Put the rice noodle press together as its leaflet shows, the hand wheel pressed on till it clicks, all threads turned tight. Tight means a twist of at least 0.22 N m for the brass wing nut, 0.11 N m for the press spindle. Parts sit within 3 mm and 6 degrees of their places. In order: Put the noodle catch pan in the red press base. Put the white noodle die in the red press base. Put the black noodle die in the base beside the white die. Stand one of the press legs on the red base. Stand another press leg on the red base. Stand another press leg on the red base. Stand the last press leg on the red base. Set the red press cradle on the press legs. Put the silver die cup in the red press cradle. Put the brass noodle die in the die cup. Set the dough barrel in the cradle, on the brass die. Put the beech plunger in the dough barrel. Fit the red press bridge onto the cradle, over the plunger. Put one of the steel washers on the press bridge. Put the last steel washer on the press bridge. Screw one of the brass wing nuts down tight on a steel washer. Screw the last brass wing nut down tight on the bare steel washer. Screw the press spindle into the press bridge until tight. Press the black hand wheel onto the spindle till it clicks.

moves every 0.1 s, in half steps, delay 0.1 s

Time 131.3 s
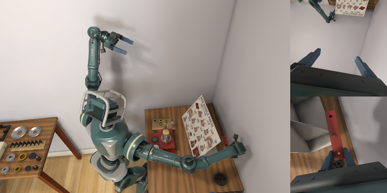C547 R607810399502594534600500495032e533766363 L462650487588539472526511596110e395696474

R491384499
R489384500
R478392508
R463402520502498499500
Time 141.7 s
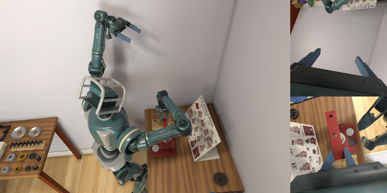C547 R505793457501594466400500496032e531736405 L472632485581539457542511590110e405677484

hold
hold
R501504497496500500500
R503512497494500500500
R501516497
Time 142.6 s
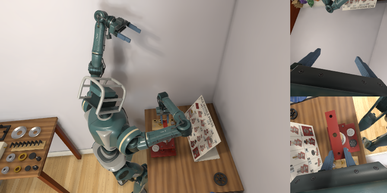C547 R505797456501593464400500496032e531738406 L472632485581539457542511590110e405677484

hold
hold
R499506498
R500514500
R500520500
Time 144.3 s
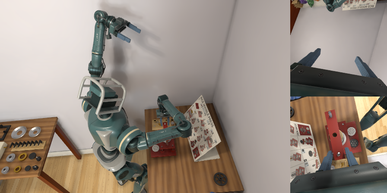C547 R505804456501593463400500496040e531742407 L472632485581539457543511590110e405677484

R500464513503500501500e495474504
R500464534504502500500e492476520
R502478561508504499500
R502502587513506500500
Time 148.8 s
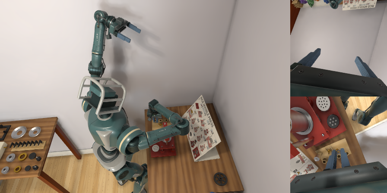C547 R488816474500600501403500523014e530747413 L472632485581539457543511590110e405677484

R528428426498514501500
R534442415500514500500
R538456407500514500500
R539466404498514501500
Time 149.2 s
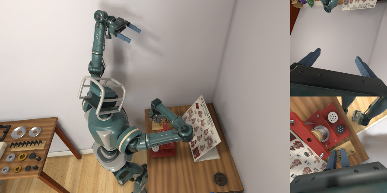C547 R493801462500600501405500532014e532739395 L472632485581539457543511590110e404678485

R540472402498514501500
R540476402497514499500
R535482410497514499500
R530490425498512501500
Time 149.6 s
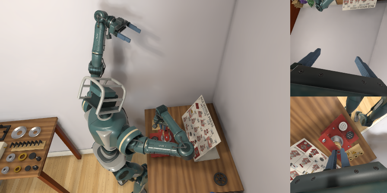C547 R502793439500600501410500543014e529741368 L472632485581539457543511590110e405678485

R519504452
R509516479
R502514495
hold
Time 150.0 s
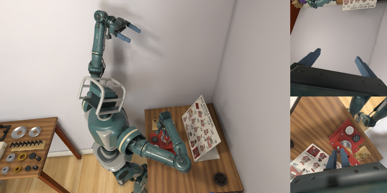C547 R506793428500600500412500547014e523744355 L472632485581539457543511590110e404678485

hold
hold
R503508501498500501500
R503516501
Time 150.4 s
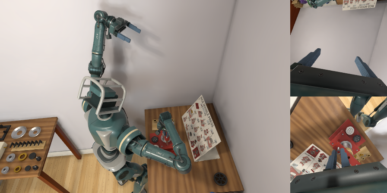C547 R506794428500600500412500547014e523744355 L472632485581539457543511590110e404678485

R501518502
R500516500
R500516500e499498498
R500520500
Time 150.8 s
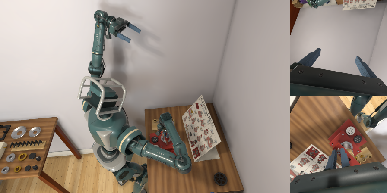C547 R506798428500600499412500547014e523745355 L472632485581539457543511590110e405678485

R500520500
R500518500
R500512500
hold
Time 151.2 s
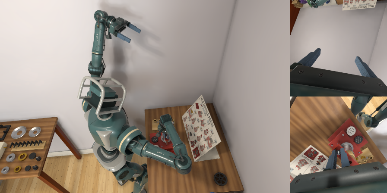C547 R506802428500600499412500547014e523746355 L472632485581539457542511590110e405677484

R500500500
hold
R500500500500500500510
R500500500500500500508
hold
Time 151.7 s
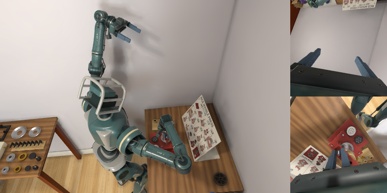C547 R506802428500600499412500547020e523746355 L472632485581539457542511590110e405677484

hold
R500496500
R499482503500502500500
R498464511500504500508
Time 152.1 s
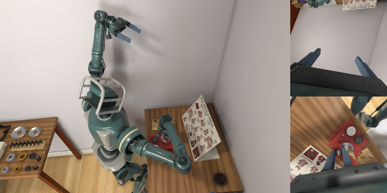C547 R506801428500600499412500547022e523746355 L472632485581539457543511590110e405677484

R492448537500514500500
R485440563500526500500
R479458587500532500500e532458603
R477482598500532500500e526460616
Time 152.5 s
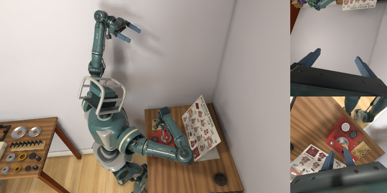C547 R505792435500600500417500556030e527741364 L472632485581539457542511590110e405677484

R475498605501530502500e519470619
R475500605503530501500e508480619
R473500606502532499500e500484615
R475502605502532499500e491486612
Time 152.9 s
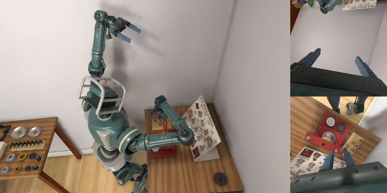C547 R499789460499600499434500576030e531734389 L472632485581539457542511590110e405677484

R476520601502532499500e485496604
R479540591503534501500e483508592
R484568572503534501500
R492590552502532499500
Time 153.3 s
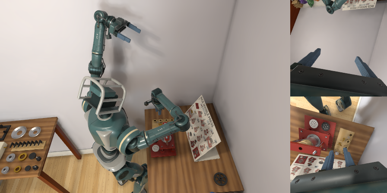C547 R494795480499600500455500589030e529733412 L472632486581539457542511590110e404678485

R494602541502532499500
R493604539502530499500
R492604537502530499500
R492604537502530499500
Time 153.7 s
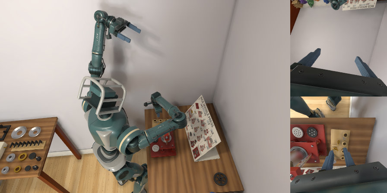C547 R492813488500600500474500597030e527743423 L472632485581539457543511590110e405678485

R494598534502530499500
R495586527500526500500
R497564516500516500500
R500540506
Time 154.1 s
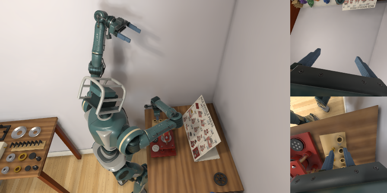C547 R491835496500600499496501600030e523754432 L472632485581539457542511590110e405678485

R501520502
hold
hold
hold
R500498500502500499493
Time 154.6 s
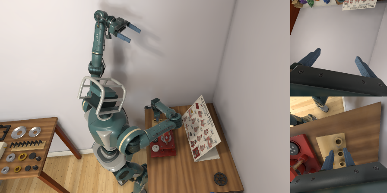C547 R491839496500600500497500600030e522758433 L472632485581539457543511590110e405678485

hold
hold
hold
R500508500
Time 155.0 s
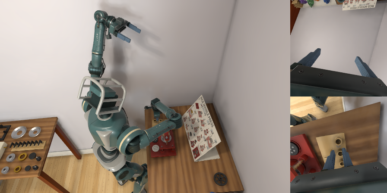C547 R491838496500600501497499600023e522757433 L472632485581539457543511590110e405678485

R500522500
R500536500
R500546500
R500544500e492518507
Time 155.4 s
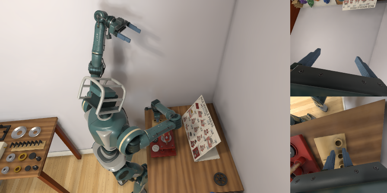C547 R491844496500600500497500600023e521760433 L472632485581539457543511590110e405678485

R500534500
R500520500
R500512500
hold
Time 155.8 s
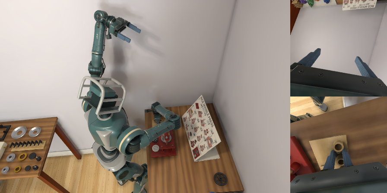C547 R491850496500600500497500600023e520763435 L472632485581539457542511590110e405677484

hold
R500500500500500500477
hold
hold
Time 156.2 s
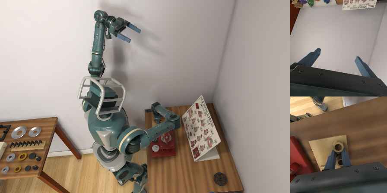C547 R491850496500600500497500600015e520764435 L472632485581539457542511590110e405677484

hold
R500498500
R500482500
R500462500
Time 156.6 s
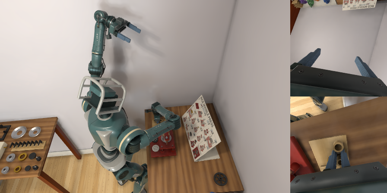C547 R491850496500600500497500600014e520764435 L472632485581539457543511590110e405677484

R500434500
R501412497
R504400488
R508404476
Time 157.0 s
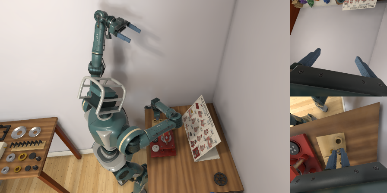C547 R491835496500600501497499600014e522756433 L472632485581539457543511590110e405677484

R515414456
R522424438
R527430428
R528432426
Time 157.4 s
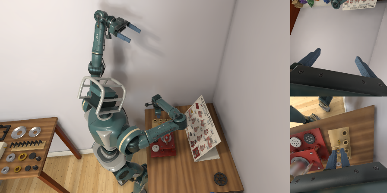C547 R494819488500600501497499600014e527746422 L472632486581539457543511590110e405677484

R526432426
R526432426e512462417
R528434426e506464414
R527436428
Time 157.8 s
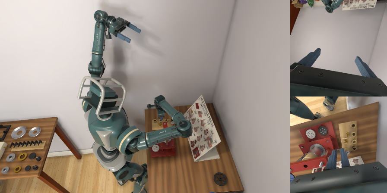C547 R500802470500600501497499600014e531738405 L472632485581539457543511590110e405677485

R523446436
R519464448
R511488468
R506508487
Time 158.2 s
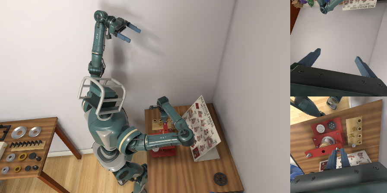C547 R504792458500600501497499600014e531734388 L472632485581539457543511590110e405677485

hold
hold
R500502500
hold
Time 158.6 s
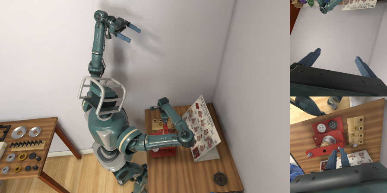C547 R505794457500600500497500600014e531735387 L472632485581539457543511590110e405677485

hold
R503506501499500503500
R505514502
R504518500
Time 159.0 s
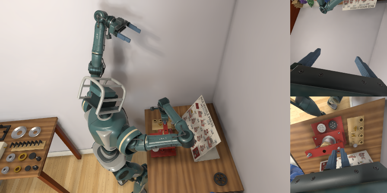C547 R505795457499600500497500600014e531735387 L472632485581539457543511590110e405677485

R500518500
R500518500
R500520500
R500522500
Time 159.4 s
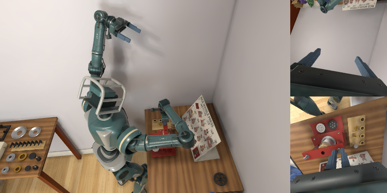C547 R505798457499600500497500600014e532737387 L472632485581539457543511590110e405677485

R500528500
hold
hold
hold
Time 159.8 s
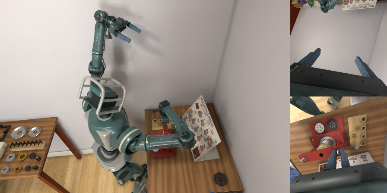C547 R505802457499600500497500600014e532739387 L473632485581539457542511590110e405677485

R500500500
R500500500500500500510
R500500500500500500508
hold
hold
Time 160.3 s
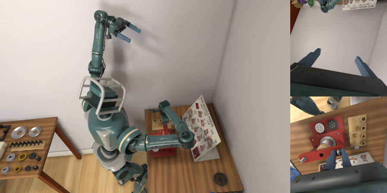C547 R505802457499600500497500600023e532739387 L472632485581539457543511590110e405677485

R500498500
R499484503
R498464507500500500510
R491444522500502500500e495468521
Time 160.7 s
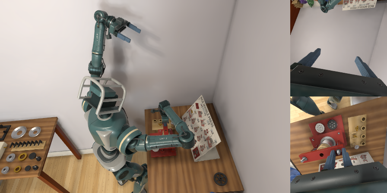C547 R505801457499600500497500600022e532738387 L472632485581539457543511590110e405677485

R485436544500504500500e493460545
R477452570500506500500e491466574
R472484585500506500500
R473518581500506500500
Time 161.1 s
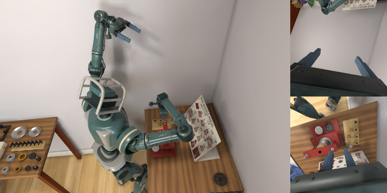C547 R503790464499600500499500600032e531731396 L472632485581539457543511590110e405677484

R478544568500506500500
R485572546502506499500
R492592529502504499500
R495602521502504499500
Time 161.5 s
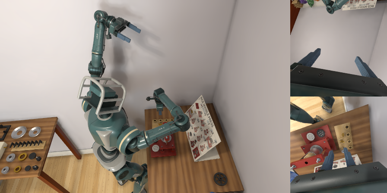C547 R498797481499600500504500600032e529734413 L472632486581539457542511590110e405677484

R494604519502506499500e497546531
R492602520502506499500e493544533
R492598520500506500500
R494592519500504500500
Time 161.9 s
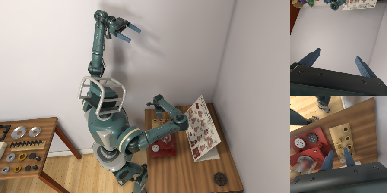C547 R496819485500600500508500600032e528744420 L472632485581539457542511590110e405677485

R497580516502504499500
R499558509
R499536503
R500516500
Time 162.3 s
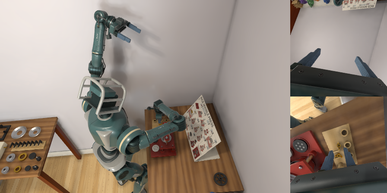C547 R495836488500600500511500599032e526754425 L472632485581539457543511590110e404678485

R500504500500500500500
hold
hold
R498500501500500500488
hold
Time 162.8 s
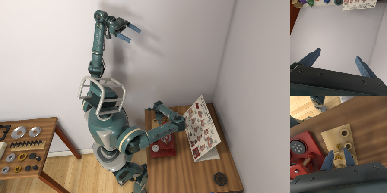C547 R496838488500600500511500599032e526755425 L472632485581539457543511590110e404678485

R500500500
hold
R500506500
R500518500
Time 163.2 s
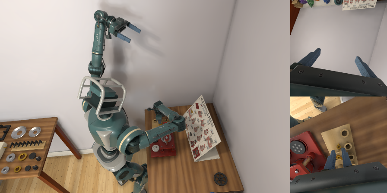C547 R495838488500600500511500599020e526755425 L472632485581539457543511590110e405678485

R499534498
R502544499
R500544500
R500532500
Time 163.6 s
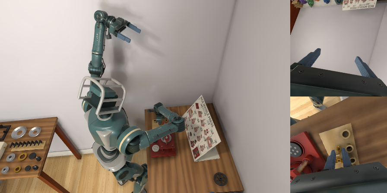C547 R496844488500600500511500599020e525759426 L472632485581539457543511590110e405678485

R500520500
R500510500
R500504500
hold
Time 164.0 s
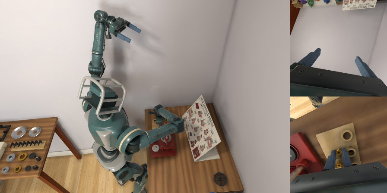C547 R495849488500600500511500599020e525762427 L472632485581539457543511590110e405678485

R500500500500500500480
hold
hold
hold
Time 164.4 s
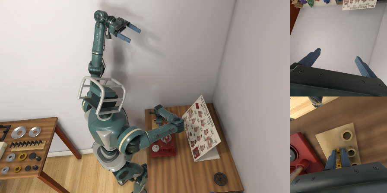C547 R495849488500600500511500599016e525762427 L472632485581539457543511590110e404678485

R500498500
R500482500
R501460497500498500500
R503430490500490500500
R506408481500480500500
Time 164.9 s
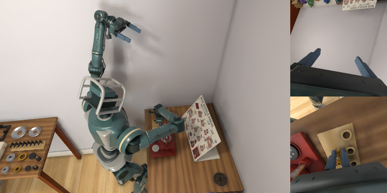C547 R495846488500600500510500599016e525759426 L472632485581539457543511590110e405678485

R507398474500474500500e518434463
R510398469498470501500
R511398466498468501500
R509398462498468501500
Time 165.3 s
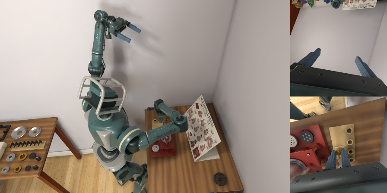C547 R497825483500600501493499600016e529747419 L472632485581539457543511590110e405677484

R512402457497468499500
R515408449497466499500
R519418437500466500500
R521430426500468500500
